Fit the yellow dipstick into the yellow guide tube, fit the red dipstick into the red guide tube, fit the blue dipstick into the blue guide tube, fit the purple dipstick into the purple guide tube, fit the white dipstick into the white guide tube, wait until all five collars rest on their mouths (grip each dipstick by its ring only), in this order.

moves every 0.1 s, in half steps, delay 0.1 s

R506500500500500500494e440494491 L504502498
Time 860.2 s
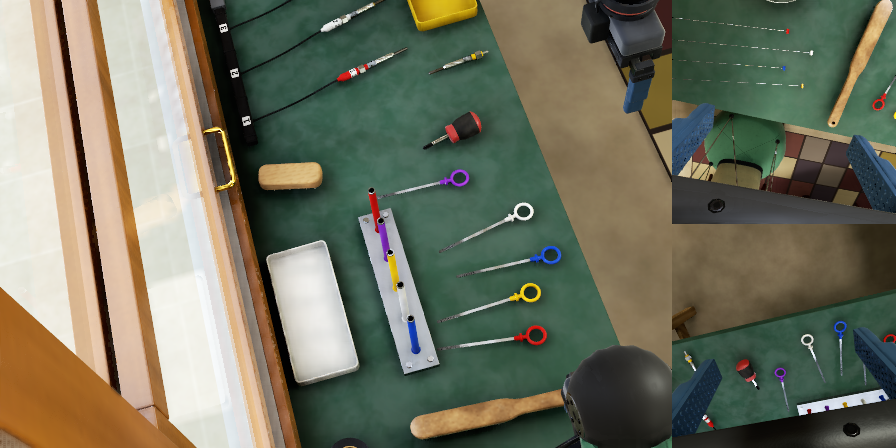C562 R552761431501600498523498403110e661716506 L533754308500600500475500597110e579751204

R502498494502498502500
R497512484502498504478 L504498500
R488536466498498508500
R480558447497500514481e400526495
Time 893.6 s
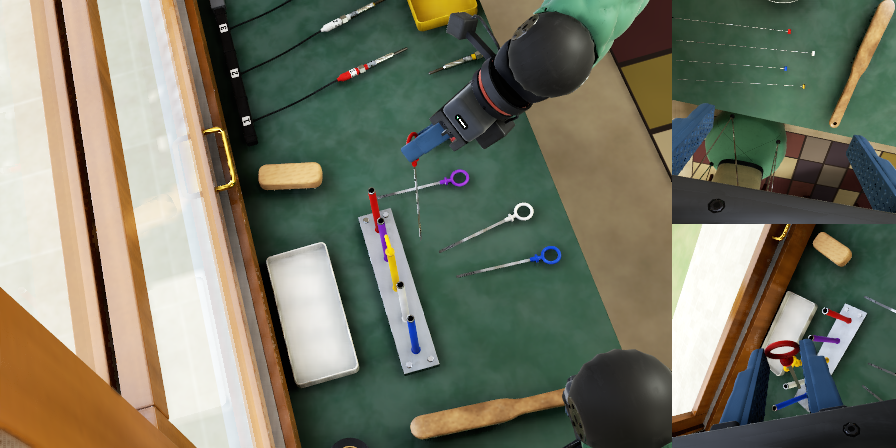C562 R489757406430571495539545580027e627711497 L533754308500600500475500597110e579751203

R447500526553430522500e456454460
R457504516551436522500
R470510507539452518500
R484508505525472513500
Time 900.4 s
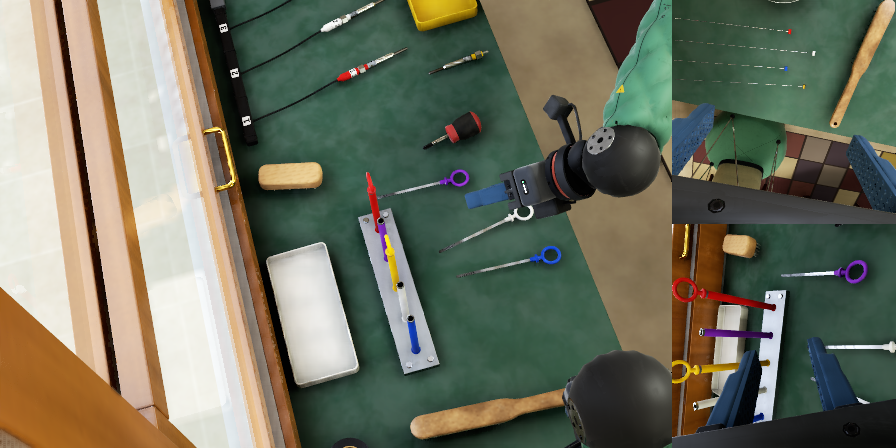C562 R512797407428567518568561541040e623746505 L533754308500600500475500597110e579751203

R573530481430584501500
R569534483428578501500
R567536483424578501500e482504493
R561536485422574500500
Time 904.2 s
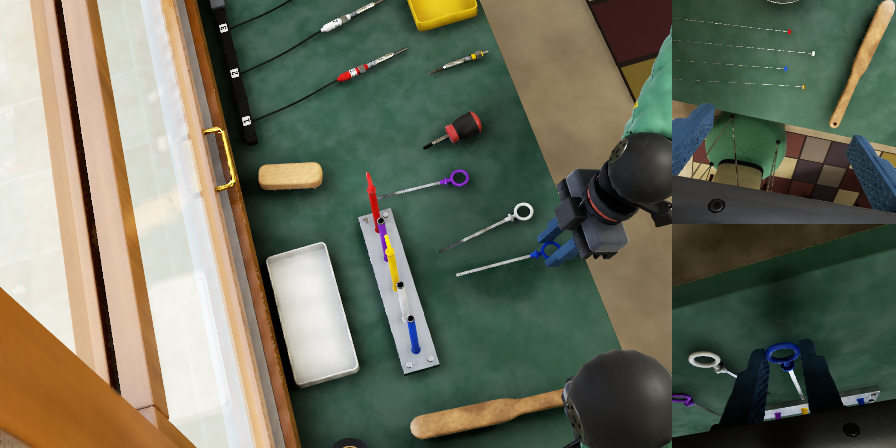C562 R533821398451587492520502402027e632767509 L533754308500600500475500597110e579751203

R479400475553422516500e424370467
R473406471557418519500
R466404467557418521500
R462404464559418523500
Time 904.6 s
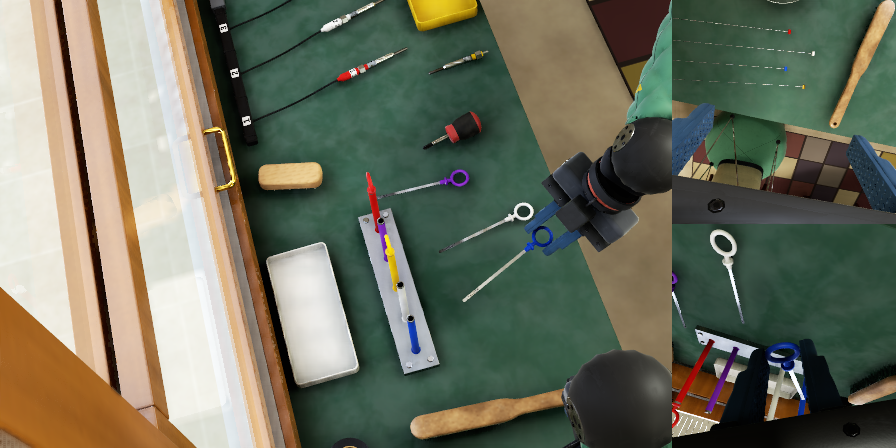C562 R527799393445583495563538432027e625753506 L533754308500600500475500597110e579751204

R456406460559418525500
R452410458561418529500e442376447
R448414456561422531500e443386445
R444420454561424531500
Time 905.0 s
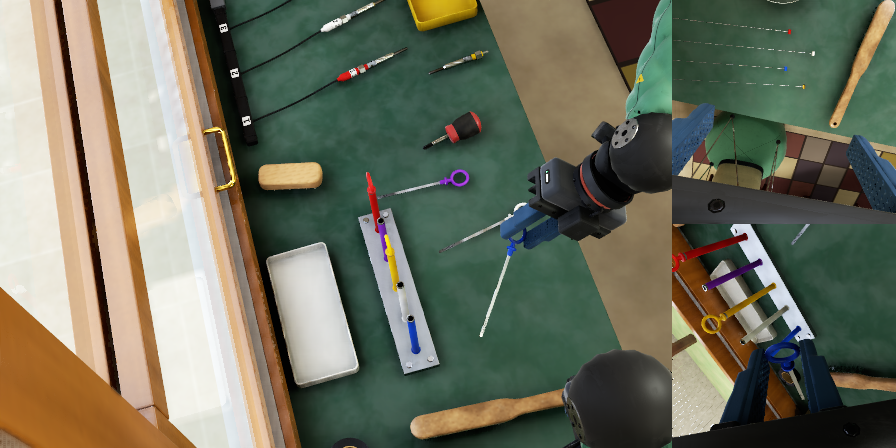C562 R518780385434575494575566497027e619734501 L533754308500600500475500597110e579751204

R438424453563426531500
R434428453568426533500
R432438453570428533500e443394425
R430452455574430533500e438398417
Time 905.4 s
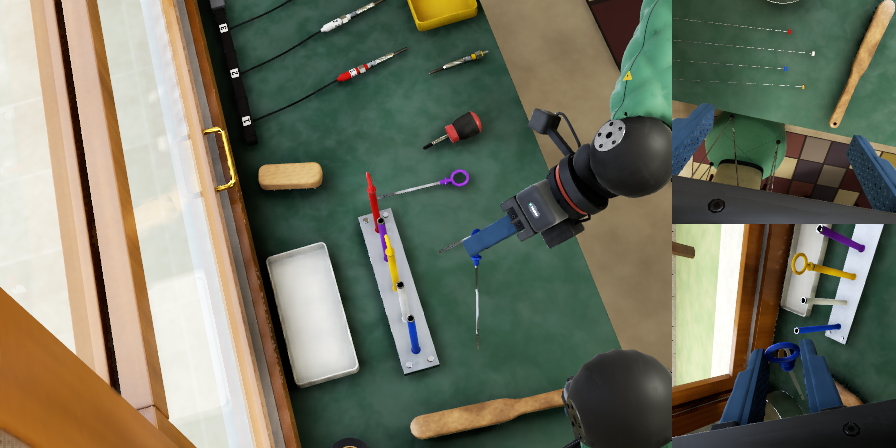C562 R505765375424563487544565561027e614716493 L533754308500600500475500597110e579751204

R432466461575434531500e438402411
R441484471573440529500
R451496480567450523500
R470506491549466514500
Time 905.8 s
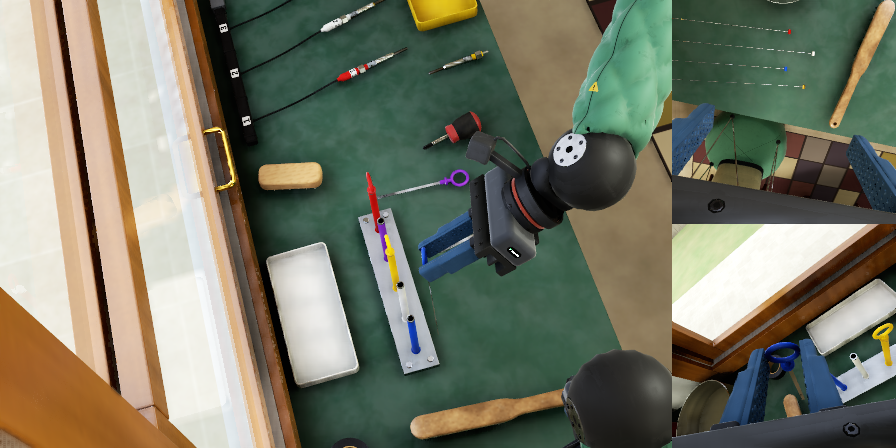C562 R492758367419556481500532595027e609699482 L533754308500600500475500597110e579751204

R486506497530478509500
R496506500514490503500
hold
hold
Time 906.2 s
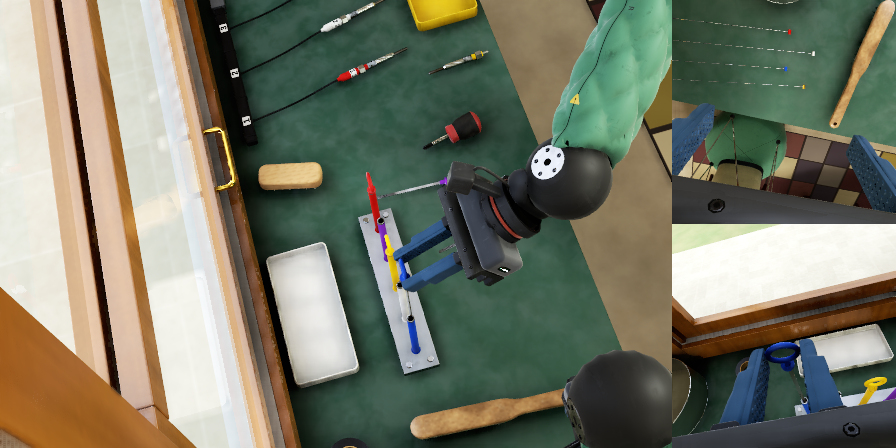C562 R486759365419554479475500597027e608692476 L533754308500600500475500597110e579751204

hold
R502504500498500500500
R502508502498500502500
R502512502498500502500
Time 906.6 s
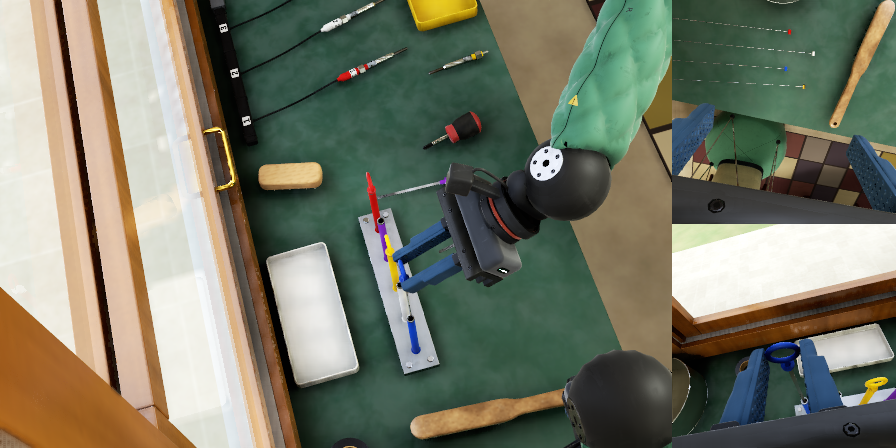C562 R485759365419554479475501597027e608692476 L533754308500600500475500597110e579751204

R504514502
R504514500
R504512500e450500466
hold
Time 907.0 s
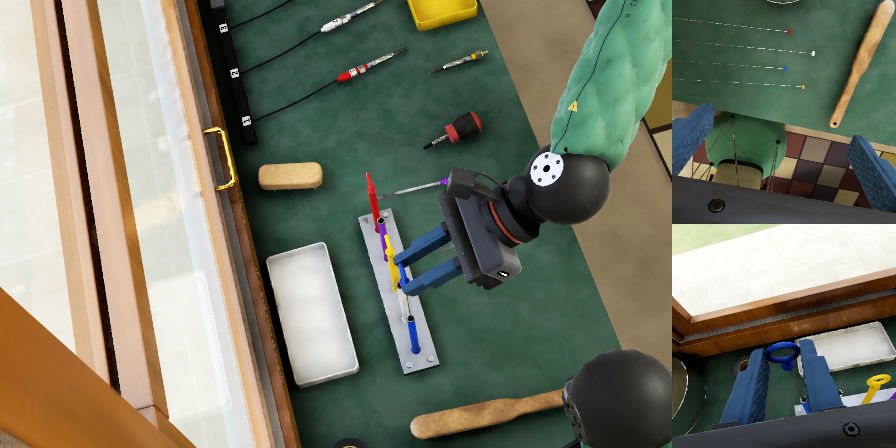C562 R486762365418553479475501597027e607694477 L533754308500600500475500597110e579751204

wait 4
R502498502
hold
hold
hold
R502510500
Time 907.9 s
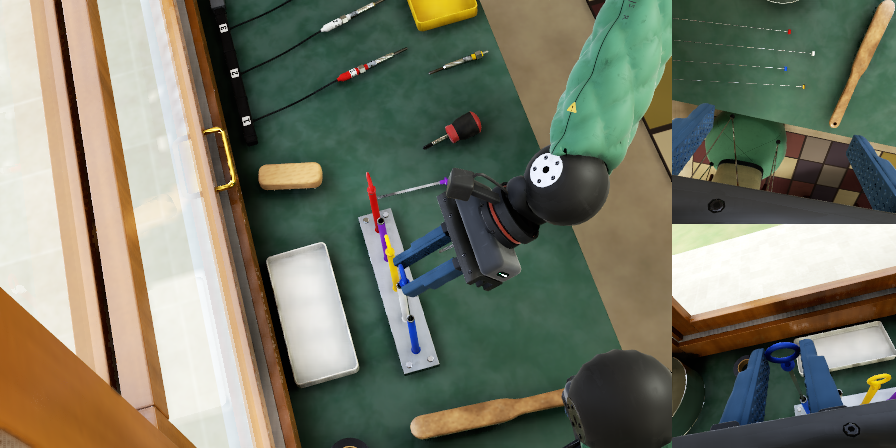C562 R485763365418553479475501597027e606695478 L533754308500600500475500597110e579751204

R502524500
R504540502
R504550502
R504558502e435526469
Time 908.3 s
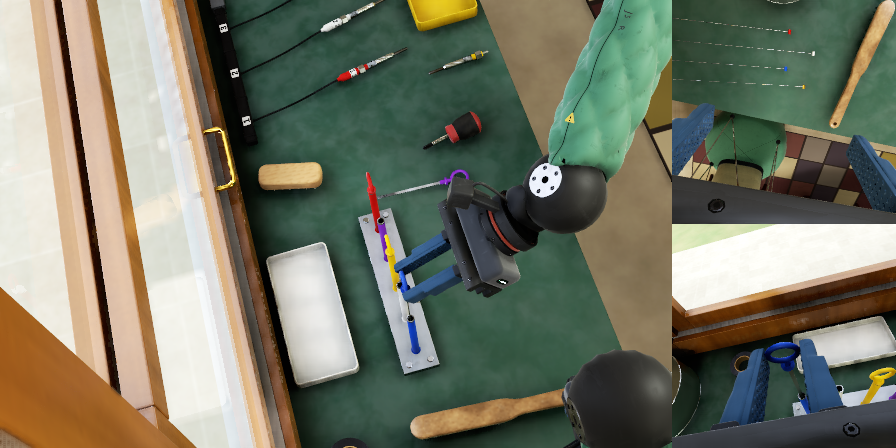C562 R485768365418553479475501597027e604697478 L533754308500600500475500597110e579751204

R504566500e432530467
R504566500e432530465
R504562500e436524465
R504552500e440520467
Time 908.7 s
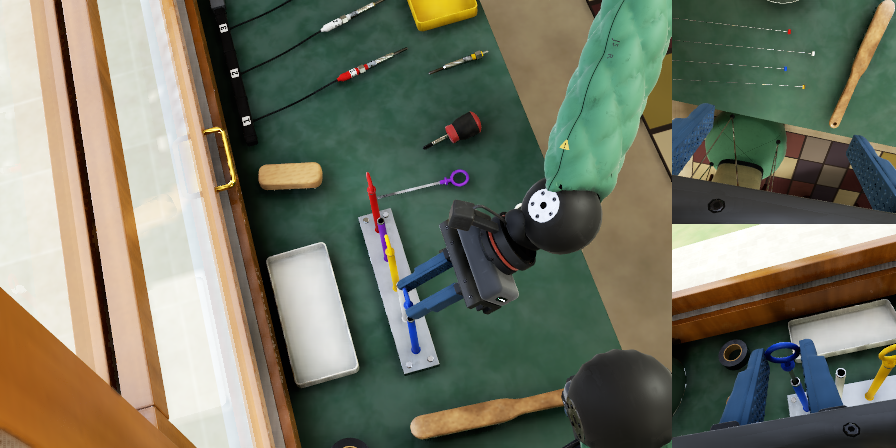C562 R485782365418553479475501597027e599705479 L533754308500600500475500597110e579751204

R504542502
R502528502
R502520502
hold
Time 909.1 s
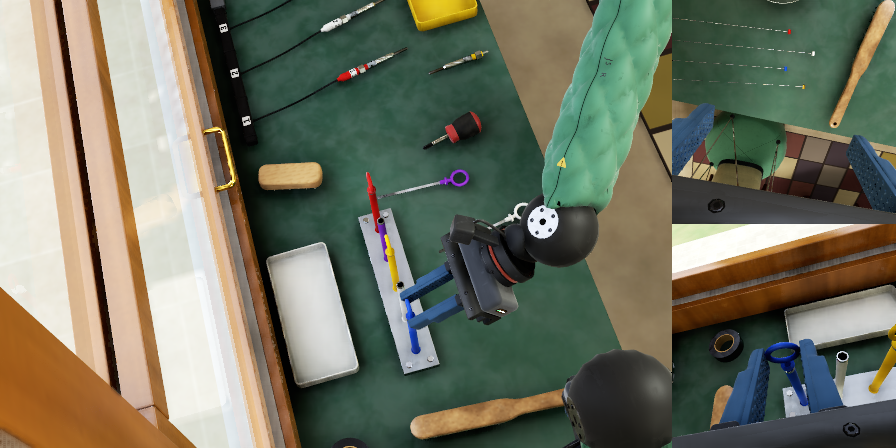C562 R485790365418553479475501597027e596710479 L533754308500600500475500597110e579751204

hold
hold
R504500500500500500514
R504500500500500500508
hold
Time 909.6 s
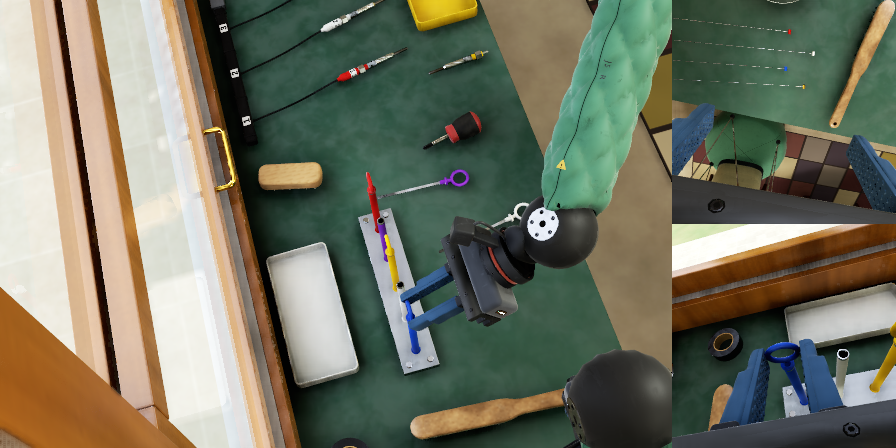C562 R486790365418553478475501597027e595710479 L533754308500600500475500597110e579751204

hold
hold
hold
R504498502
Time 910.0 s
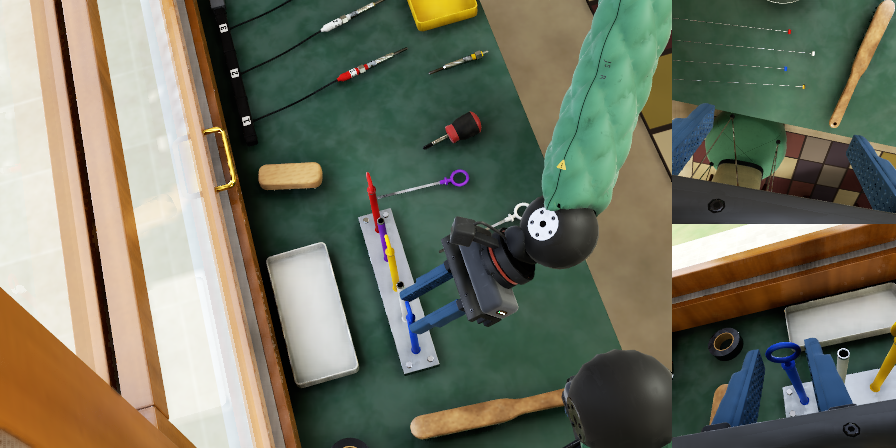C562 R486790365418553478475501597035e595711479 L533754308500600500475500597110e579751204

R514498507
R529498517498504500500
R546502538488516499500
R559506557476534495500e505548526
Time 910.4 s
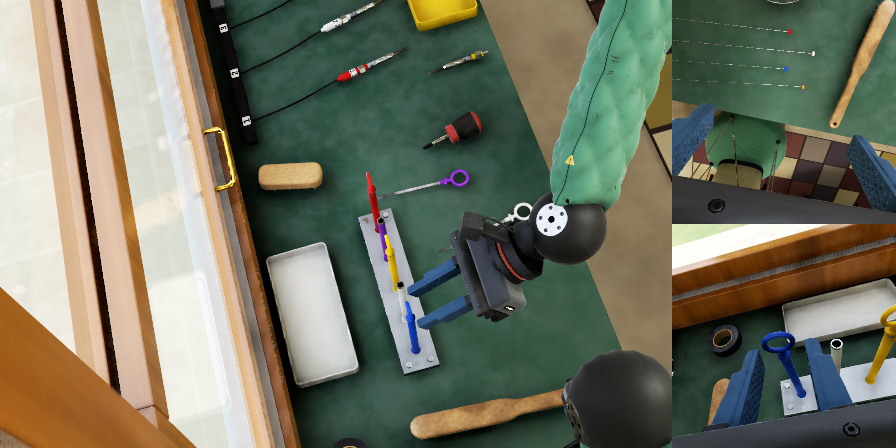C562 R488790366418553479476502597035e597712481 L533754308500600500475500597110e579751204

R555512572458556492500
R546516578444576491500
R536520576436584493500
R529520575434584495505
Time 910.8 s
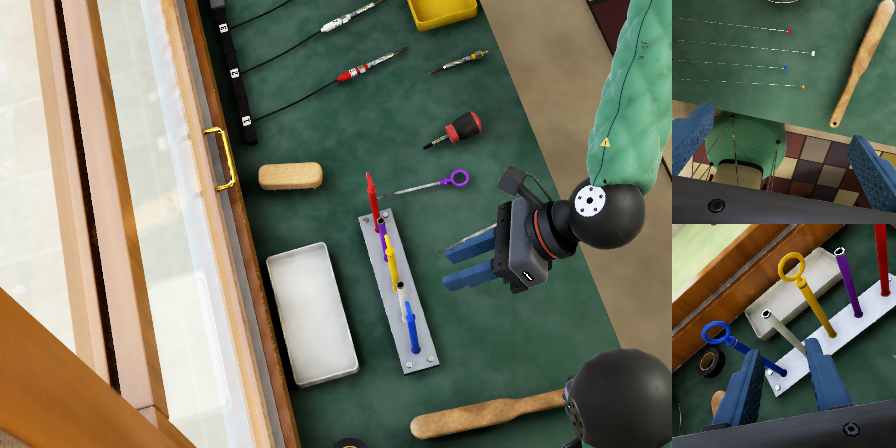C562 R499793381416554497519535592035e605726492 L533754308500600500475500597110e579751204

R524522577432584497500e478530495
R522522581432582497500e484528497
R522526585430580499500e494534502
R520528587428578501500e509534512
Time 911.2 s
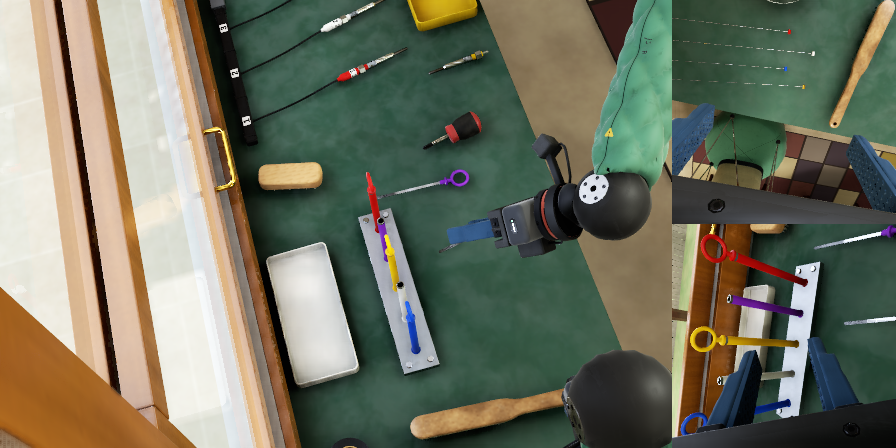C562 R504797397422560517561568542040e609739498 L533754308500600500475500597110e579751204

R518530587426576501500e515538511
R514530587424574501500
R514532583422570502500
R512532580422566502500
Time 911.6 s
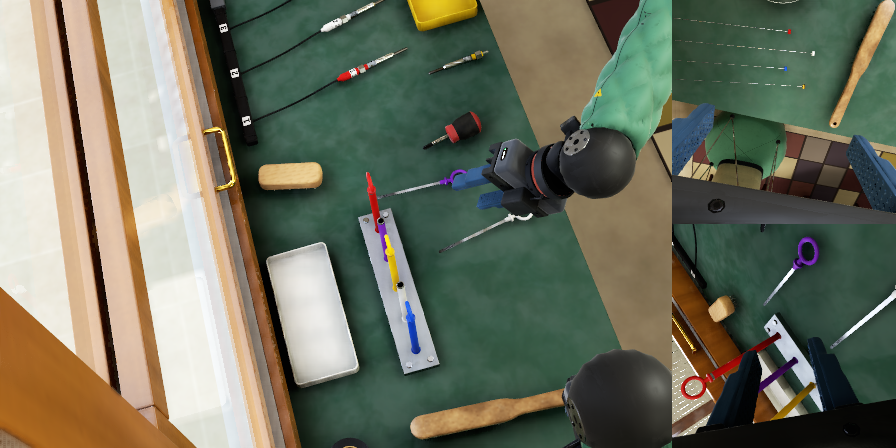C562 R507804415432570522563571467040e621754505 L533754308500600500475500597110e579751204

R511536572418562498500
R509536564414560496500
R506532546422552494500
R503528530432544491500e504498502
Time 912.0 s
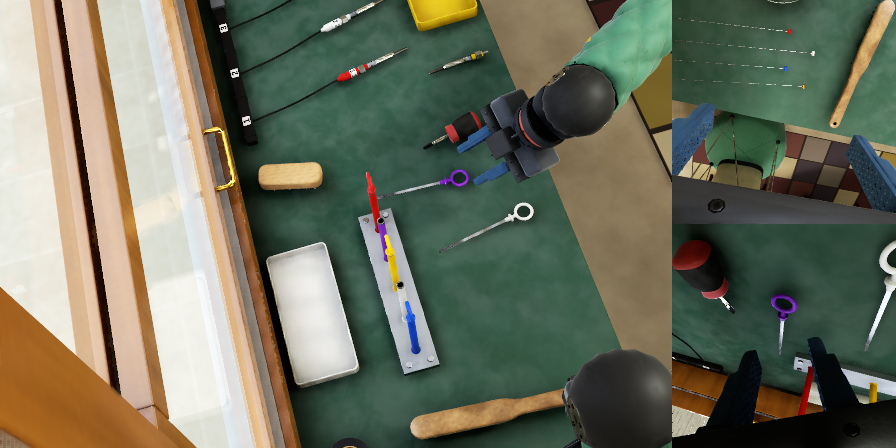C562 R508810428439579508540539417040e639773511 L533754308500600500475500597110e579752203

R503520514450532492500e484474499
R504512504468520495500
R504504498484508497500
hold
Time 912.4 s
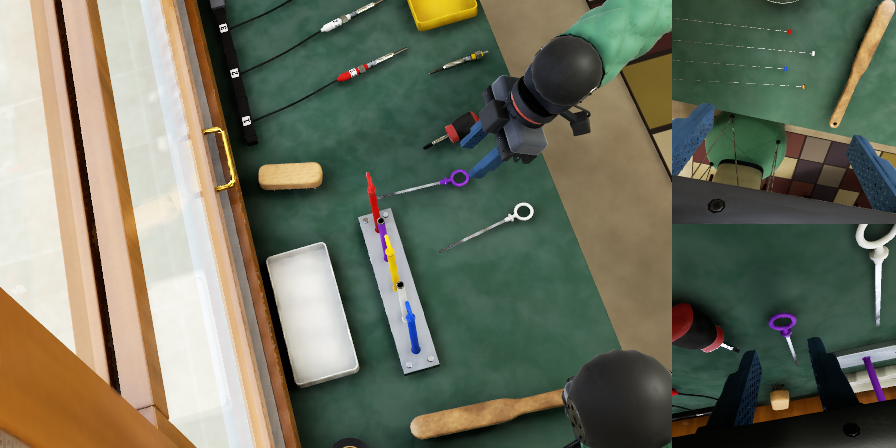C562 R508814432443582492518502402040e646780511 L533754308500600500475500597110e579751203

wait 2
R504500500
R502502500
R500506498
R496512496
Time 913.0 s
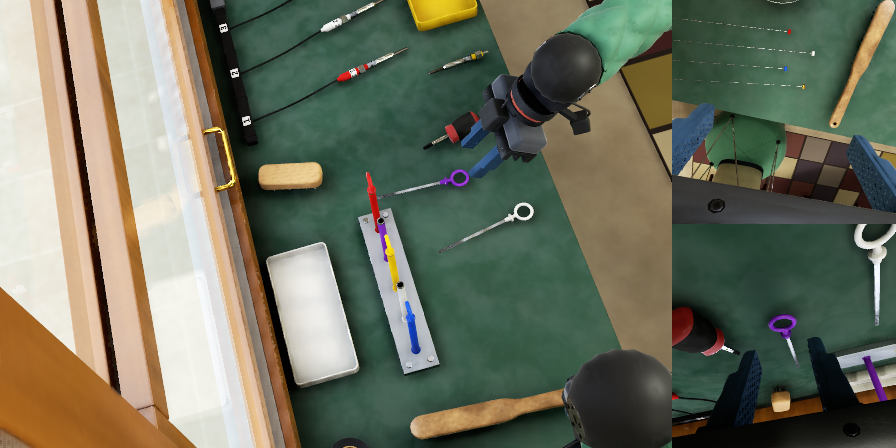C562 R508815432444582490517500402040e647781511 L533754308500600500475500597110e579751203

R490522496
R484532495
R482538495
R482536493
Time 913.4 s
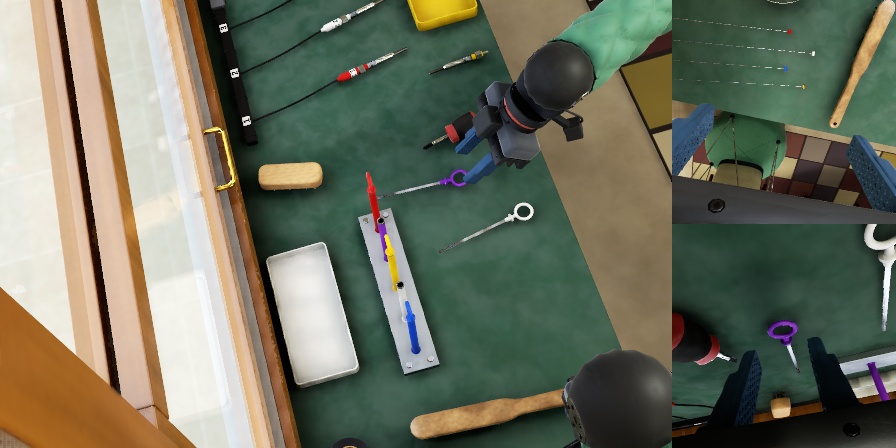C562 R506819432444582490517500402040e644778511 L533754308500600500475500597110e579751203

R490530496
R498518498500500502460
R504510500
R504502498
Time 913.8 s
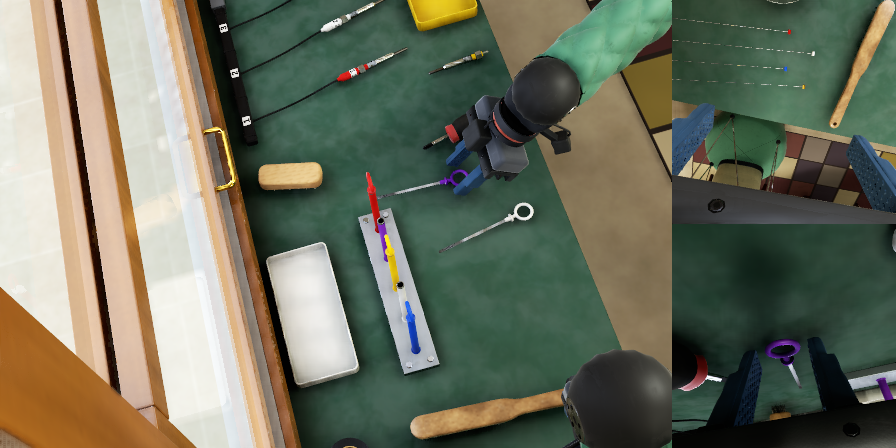C562 R502825431444582490517500401040e642776511 L533754308500600500475500597110e579751203

hold
hold
hold
R504496500
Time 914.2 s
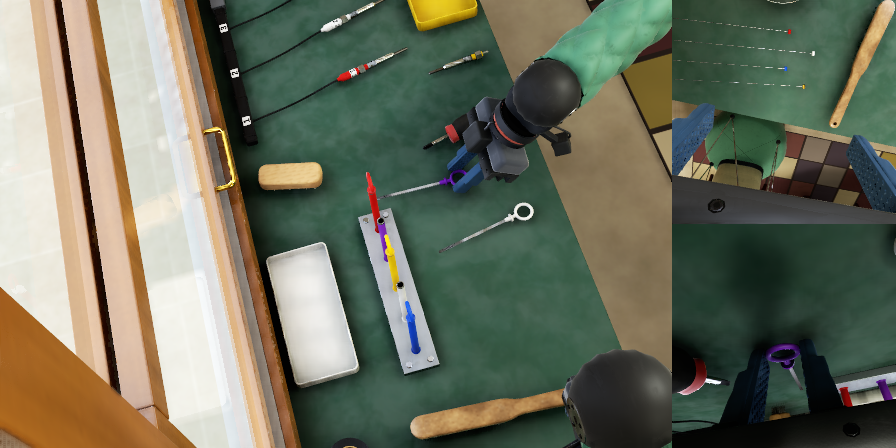C562 R502826431443582490517500402027e641775511 L533754308500600500475500597110e579751203

R504484500
R504466500
R502438498
R502410496500498500500
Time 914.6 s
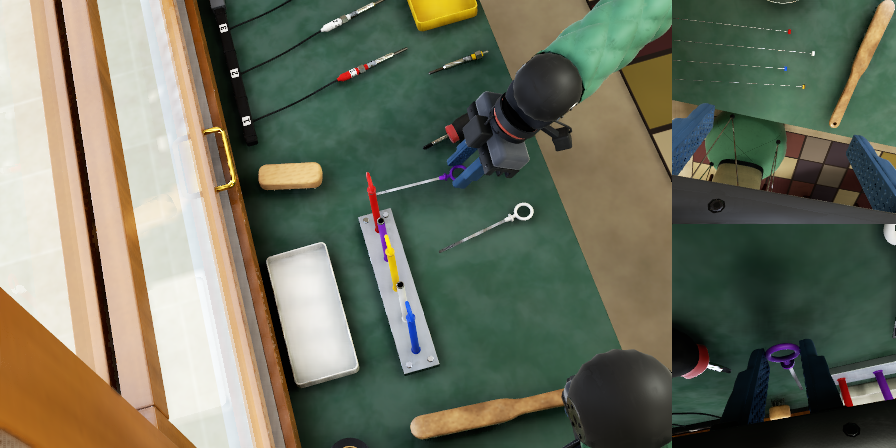C562 R503821431443582490517500402027e642776511 L533754308500600500475500597110e579751203

R500386492504494500500
R500370490508490500500
R497366484510486500500
R495364482514480499500
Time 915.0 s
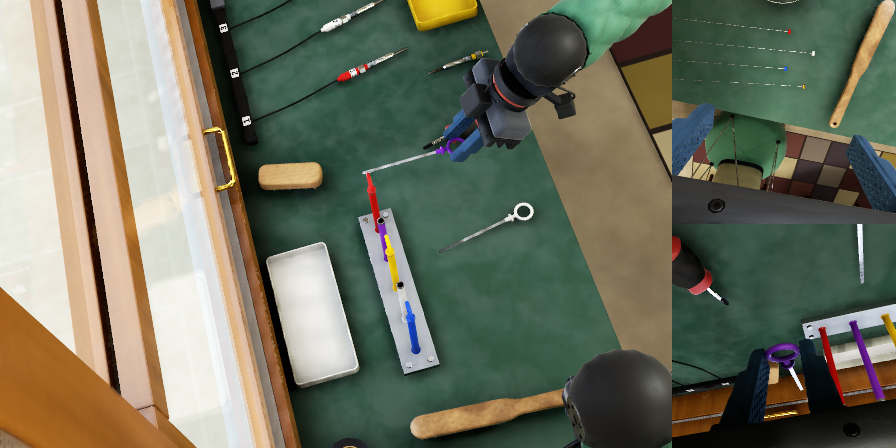C562 R502798430444582490522504402027e639774510 L533754308500600500475500597110e579751203

R493364476520470499500
R491370472526462499500e419372474
R486372467534452500500e414368466
R486382459538440502500e418366460
